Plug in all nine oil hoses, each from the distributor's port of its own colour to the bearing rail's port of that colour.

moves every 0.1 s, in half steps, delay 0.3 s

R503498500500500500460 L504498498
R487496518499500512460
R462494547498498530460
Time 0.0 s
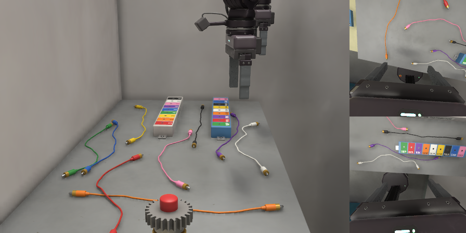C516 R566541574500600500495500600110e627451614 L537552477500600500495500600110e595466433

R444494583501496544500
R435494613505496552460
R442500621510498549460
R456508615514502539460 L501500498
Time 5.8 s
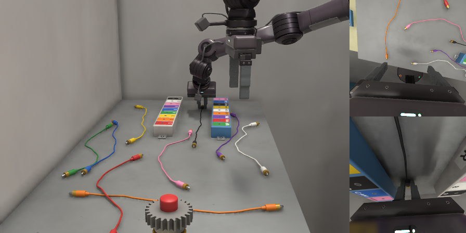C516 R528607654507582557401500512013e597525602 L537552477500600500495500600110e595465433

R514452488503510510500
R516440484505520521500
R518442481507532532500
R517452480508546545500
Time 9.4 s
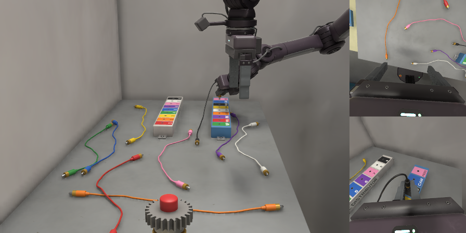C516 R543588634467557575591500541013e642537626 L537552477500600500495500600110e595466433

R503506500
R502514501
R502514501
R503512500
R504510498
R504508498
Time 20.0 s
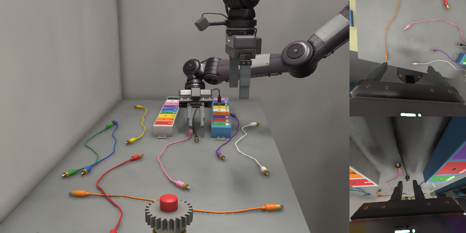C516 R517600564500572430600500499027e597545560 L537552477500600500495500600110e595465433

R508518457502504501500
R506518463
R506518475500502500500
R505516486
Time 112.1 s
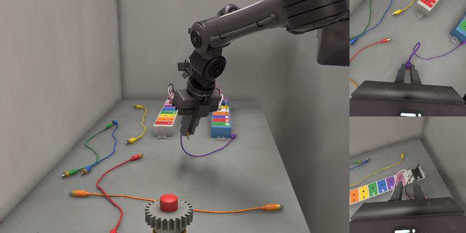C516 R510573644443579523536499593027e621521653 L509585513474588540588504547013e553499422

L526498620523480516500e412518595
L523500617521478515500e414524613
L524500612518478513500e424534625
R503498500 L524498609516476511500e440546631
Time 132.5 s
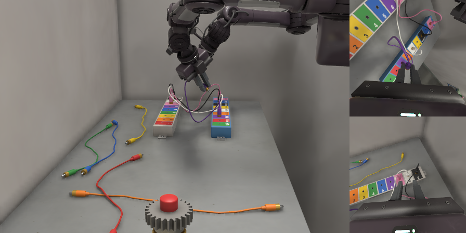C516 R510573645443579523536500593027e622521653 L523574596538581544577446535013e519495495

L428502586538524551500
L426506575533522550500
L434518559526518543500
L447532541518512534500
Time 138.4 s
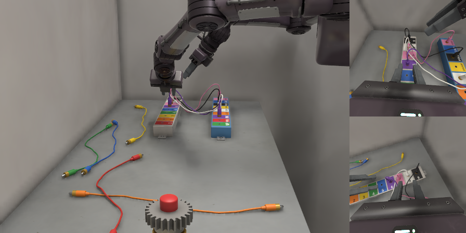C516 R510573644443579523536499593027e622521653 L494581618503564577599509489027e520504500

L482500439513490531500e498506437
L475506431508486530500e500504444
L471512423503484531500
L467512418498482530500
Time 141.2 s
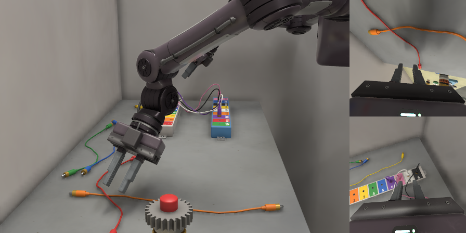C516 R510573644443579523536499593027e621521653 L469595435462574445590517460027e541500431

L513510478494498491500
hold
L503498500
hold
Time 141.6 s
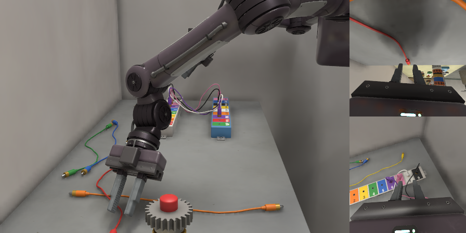C516 R510573644443579523536499593027e622521653 L473600425473572436592500461027e538501434

hold
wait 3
L505498503
L504498505
hold
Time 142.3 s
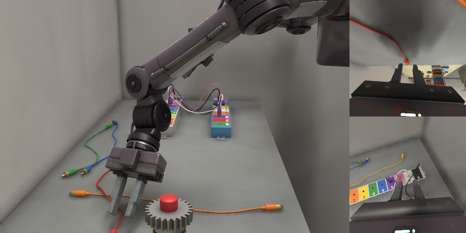C516 R510573644443579523536499593027e622521653 L473600425473572437592500461027e538501434

hold
hold
L496504485497500500500
L491510471497502500500
L489516468
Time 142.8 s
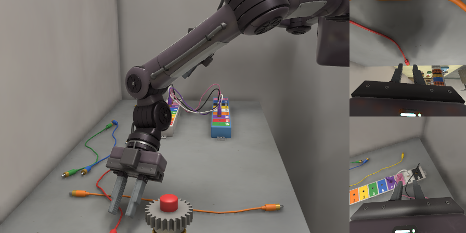C516 R510573644443579523536499593027e622521653 L473600426473572437592500461027e538501435

L490518473
L493518483
L499514492
L502508497
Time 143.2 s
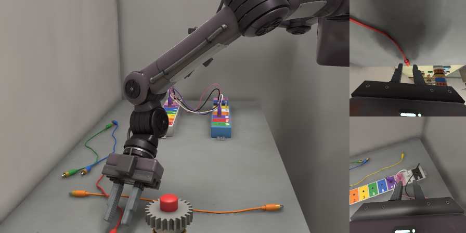C516 R510573644443579523536499593027e622521653 L471603421473572436592500461027e538502435

L504504498
L503502500
hold
hold
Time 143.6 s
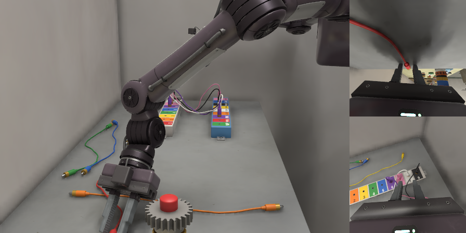C516 R510573644443579523536499593027e622521653 L470606418473572436592500460027e537504436

L502498501500500500473
hold
hold
hold
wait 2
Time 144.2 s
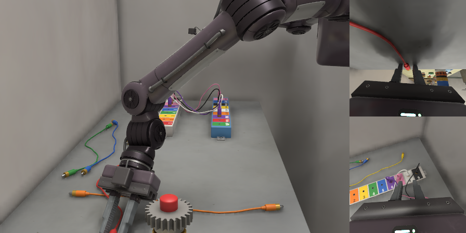C516 R510573644443579523536499593027e621521653 L470607418472572436592500460023e537504436

hold
hold
L508472510500506497500
L513446524500512493500
L520430541499524484500
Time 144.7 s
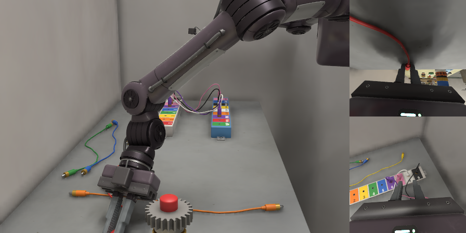C516 R510573644443579523536499593027e621521653 L470607418472572436592500460013e537504436

L527424556494538477500
L533426572493552468500
L536432581490564461500
L538438585488572462500
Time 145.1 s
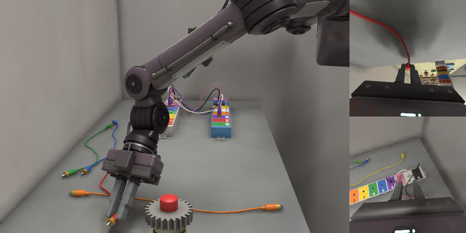C516 R510573644443579523536499593027e622521653 L472596425470574440585492448013e544499429

L538444585486574464500
L534458573486564471500
Re496498499 L528472561489550478500e494484505
L524480556491544481500e488476511
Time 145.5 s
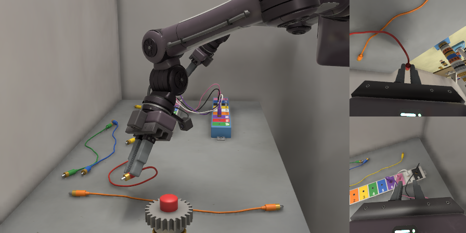C516 R510573644443579523536499593027e622521653 L479583440464578449551471419013e549498425

L526480564491550481500e486472512
L537488582486564478500e480474518
L544490597482576477500e474476523
L548494602479580478500e464476534
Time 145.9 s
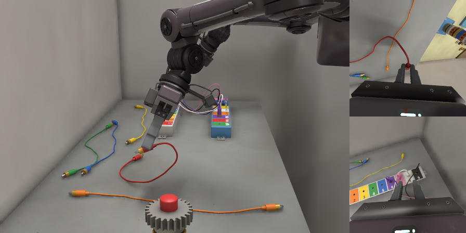C516 R510573644443579523536499593027e621521653 L485575456458581460503457410013e549494425

L546498605478580482500e459470542
L546500605479580485500e456468549
L546500605476582488500e453466560
L546500605475582490500
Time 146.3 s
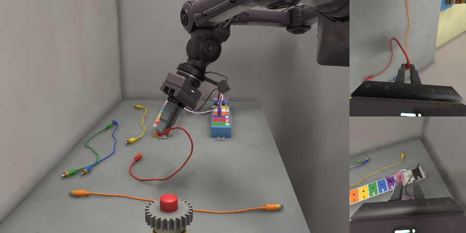C516 R510573644443579523536499593027e621521653 L494574477453584473448449432013e542488431

L547498604475580494500
L547498604475580497500
L546498605474580502500
L547500604472580505500e463478606
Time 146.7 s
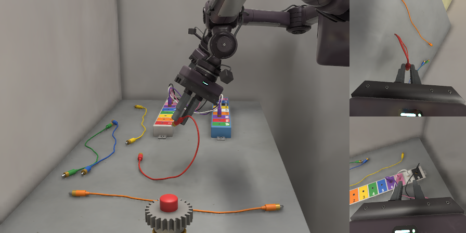C516 R510573644443579523536499593027e621521653 L503574497448584486418446478013e534483441

L547500604471580507500e472478610
L546498605470580511500e481480611
L547498604471578514500
L545498603471578517500
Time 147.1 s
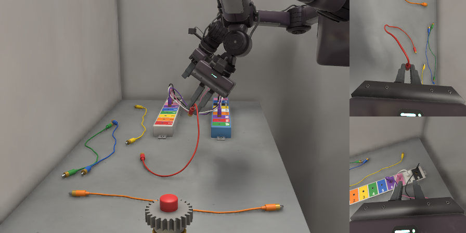C516 R510573644443579523536499593027e621521653 L514574523444583504428449547013e524476469

L537498582477562516500
L520498541489532509500
hold
hold
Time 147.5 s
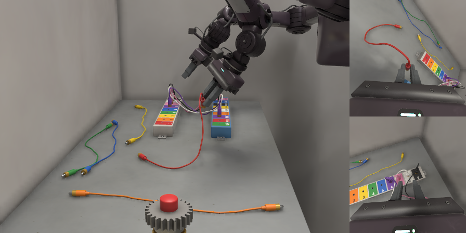C516 R510573645443579523536499593027e622521654 L523574546442579520474459588013e523474492

hold
hold
L502500497
L501500496
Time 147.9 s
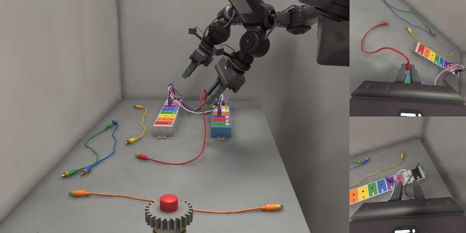C516 R510573645443579523536499593027e622521654 L524574549442578522482461591013e523474493

hold
hold
hold
L522498542488532511500
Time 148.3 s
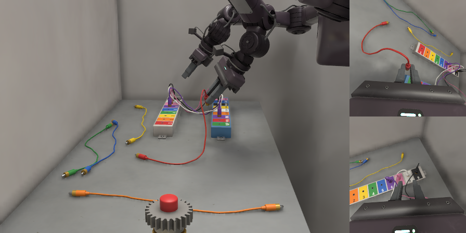C516 R510573645443579523536500593027e622521653 L524574549442578522482461591013e523475493

L542498586474564523500
L550498603468572529500
L547502601469570530500
L539512584475560529500
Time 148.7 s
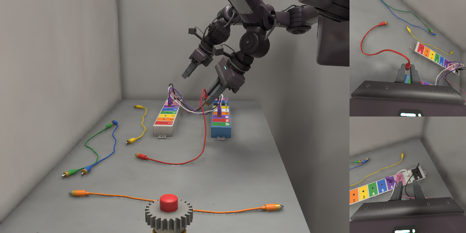C516 R510573644443579523536499593027e622521653 L527574555442577526499467594013e525474502

L530524562481546523500
L520540538489530516500
L511550520494516508500
L505552506498508503500
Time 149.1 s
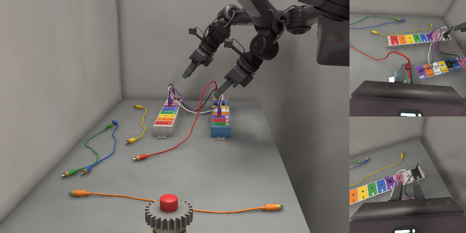C516 R510573645443579523536500593027e621521654 L536576576441571539549493587013e532476521

L503544500
L502530497
L502516497
hold
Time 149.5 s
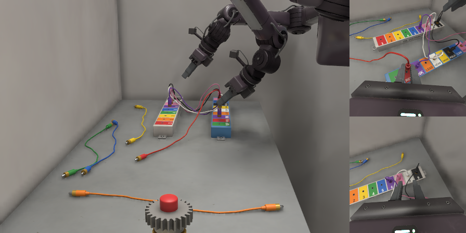C516 R510573645443579523536499593027e621521653 L537587580442569542559500581013e533483527

L502500497
hold
L502498497
hold
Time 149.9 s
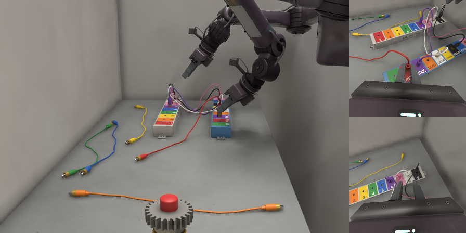C516 R510573645443579523536500593027e621521653 L537590580442569542559500581013e534485528

hold
L502504497
L501510496
L500512497
L501510498
L502510497
L503512495
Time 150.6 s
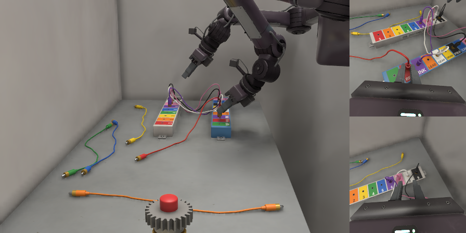C516 R510573645443579523536500593027e621521653 L538592580442570542559500581013e534486528

L503510495
hold
hold
L503508495
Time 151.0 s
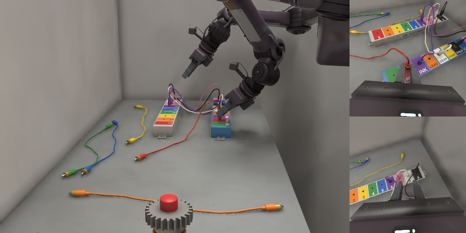C516 R510573645443579523536500593027e621521653 L537594580441569543559500581013e534488529

L503512495498500496500
L503514495
L503512495
L503508495497500498500
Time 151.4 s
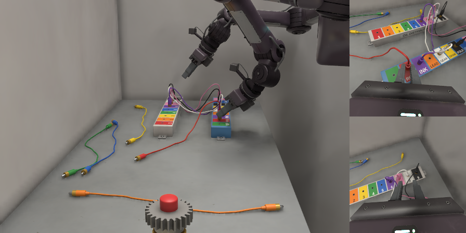C516 R510573645443579523536500593027e621521653 L537595580442569543559500581013e534488529

hold
hold
L503502495498500499500
L502498497
L502496497
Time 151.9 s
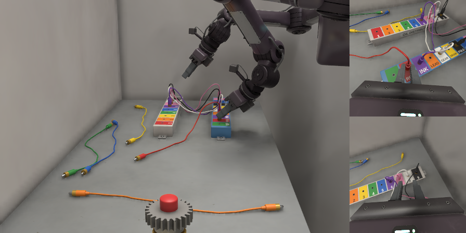C516 R510573645443579523536500593027e621521653 L537595580442569543559500581013e534488529

hold
hold
L502498497502500501514
hold
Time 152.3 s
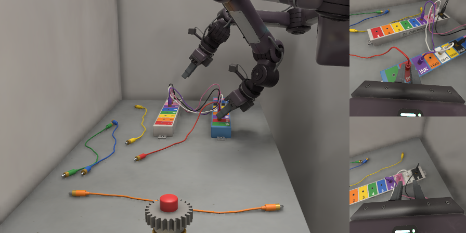C516 R510573645443579523536500593027e621521653 L537595580442570542559500581013e534488529

hold
hold
hold
hold
hold
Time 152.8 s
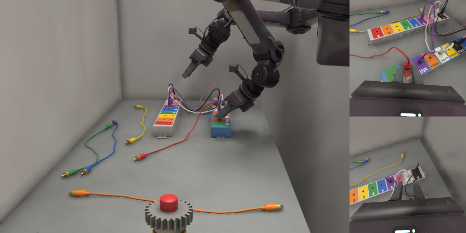C516 R510573645443579523536500593027e621521653 L537595580442569543559500581027e534488529

L515478486501498498500
L526456474502494497500
L524442466509482491500
L512440462515468486500e499462487
L493446461524454480500e517434497
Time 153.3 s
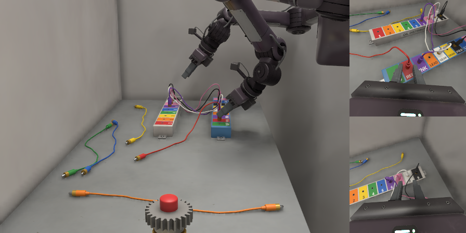C516 R510573645443579523536500593027e621521653 L539592579442570542558499581027e534487529

L478454462530440475500e521420491
L465466463534432472500e502446470
L457480460537428475500e488472462
L452496457539426476500e485484462
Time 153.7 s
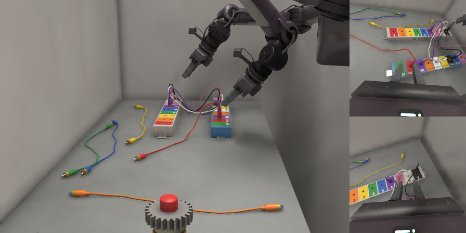C516 R510573645443579523536500593027e621521653 L540580571440572536533481593027e535478527

L451506456539426479500e479500461
L451512456539426483500
L451514456538424485500
L449514454541424487500
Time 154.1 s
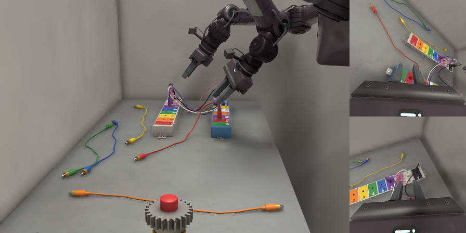C516 R510573645443579523536499593027e621521653 L529577561438575522469451582027e533470518

L449514454540424491500
L450516453539424493500
L451516456539424496500
L451516456540424499500
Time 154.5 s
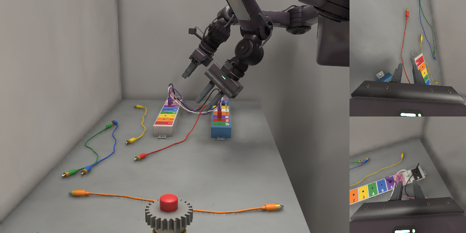C516 R510573645443579523536500593027e622521654 L517581552437577508429438534027e526475508

L451514456540424501500
L449514454540424506500e488522472
L452514454539424508500
L452514457539424510500
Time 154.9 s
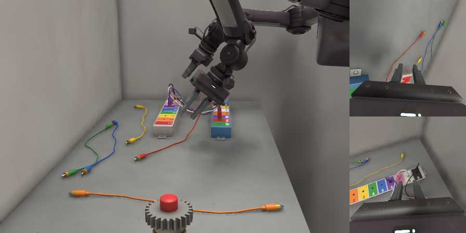C516 R510573645443579523536500593027e622521654 L506585542438578495426439471027e522481499

L452518457540424513500
L455520459537424516500
L462522464536424518500e497528500
L466526469537426521500e501520520
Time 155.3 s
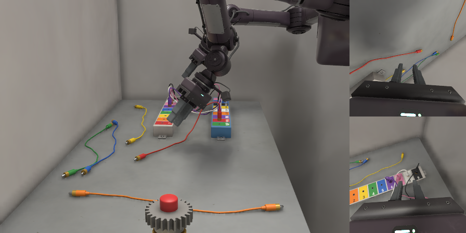C516 R510573645443579523536500593027e622521654 L495588533439577481464452420027e520487493

L470528474537428524500e500526524
L474528477533432526500e501536516
L479526478530438523500e500538514
L484520481522452520500
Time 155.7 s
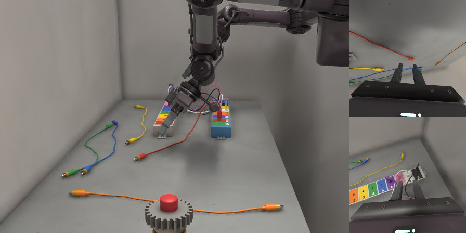C516 R510573645443579523536499593027e622521654 L486594526441574468521476405027e520492495

L489514488516468516500
L496508492509484509500
L501502496503494502500
L501498498502498501500
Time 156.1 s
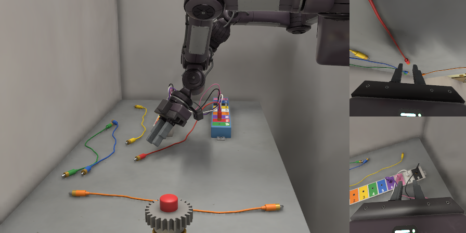C516 R510573645443579523536499593027e622521654 L483599523444572460554496416027e520498497

hold
hold
L488506489
L472514480
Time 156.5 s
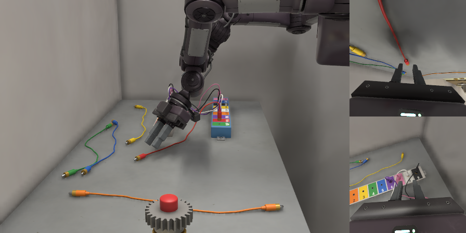C516 R510573645443579523536499593027e622521654 L482600522444572459559500419027e520499498

L470520477
L475522480
L483520486
L491516491
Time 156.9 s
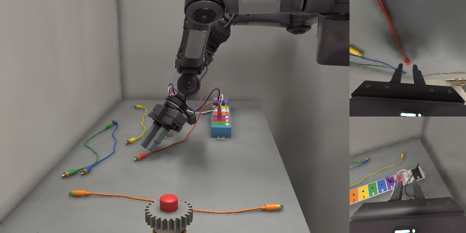C516 R510573645443579523536500593027e622521654 L478602520444572459559500419027e520500496

L499510494
L502506497
hold
hold
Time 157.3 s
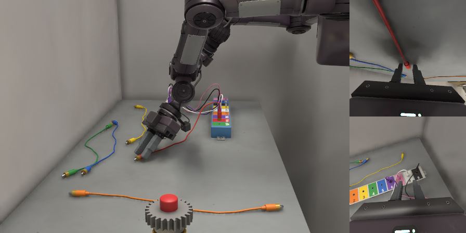C516 R510573645443579523536499593027e622521654 L475606517444572459559500419027e520502495

hold
hold
L501500498500500500473
hold
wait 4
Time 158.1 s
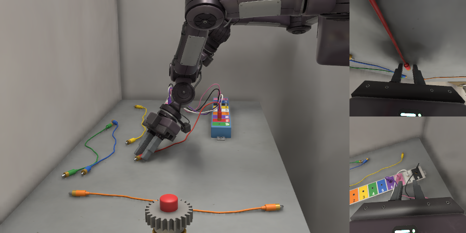C516 R510573645443579523536499593027e622521654 L475607517444572459559500419017e520503495

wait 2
L503478507503500500500
L500452517507500497500
L498438530516498494500
L500440539527496490500
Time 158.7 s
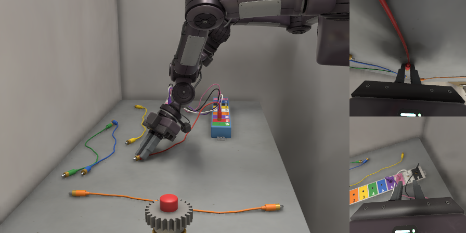C516 R510573645443579523536499593027e622521654 L475606517444572459559500419013e520503495

L498448548535494485500
L498458555543492481500
L498466559547490479500e503484451
L495472563548490477500e503490461
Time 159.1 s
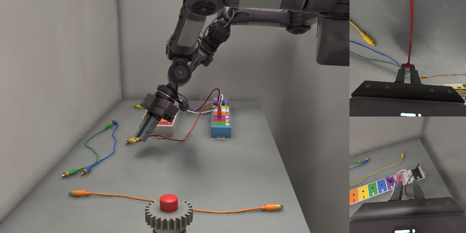C516 R510573645443579523536499593027e622521654 L474593526450582472561511422013e519493486

L497480564546490473500
L497486567544490472500
L499492568544490472500
L503496566543490469500
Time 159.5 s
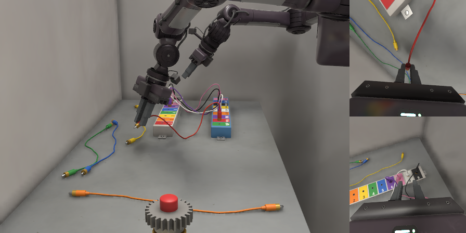C516 R510573645443579523536499593027e622521654 L473587540468595500570524433013e519491476

L511498561541488465500
L522500559540488464500
L536500557537490465500
L545498551535492464500
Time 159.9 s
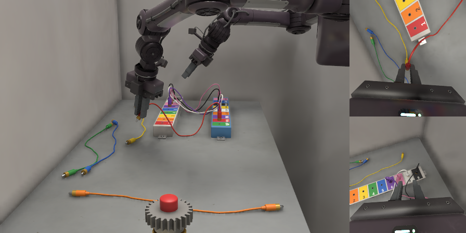C516 R510573645443579523536499593027e622521654 L473586555489595529581525448013e519497474

L549498549535492461500
L548500543532492461500
L542504537526494467500
L531506529520496475500
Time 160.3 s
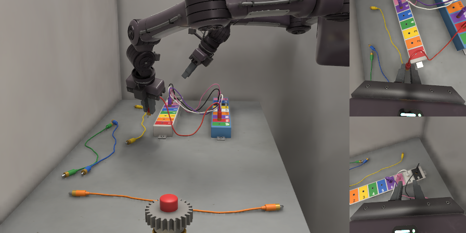C516 R510573645443579523536499593027e622521654 L482586567512583554590513459013e520505473

L522510518511498484500
L513512509506498492500
L508512503
L503510500
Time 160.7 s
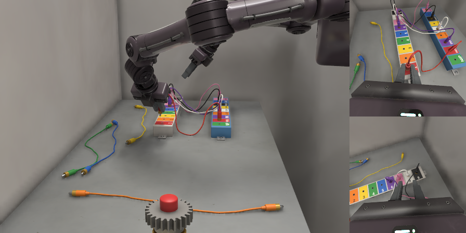C516 R510573645443579523536499593027e622521654 L489588574525571566593501464013e521513474

L501508498
hold
L504500498
hold
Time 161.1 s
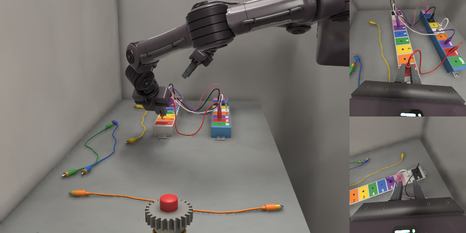C516 R510573645443579523536499593027e622521654 L489591574526570567593500464013e521514474

hold
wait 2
L501504498e495496514
L500510500
L501512498
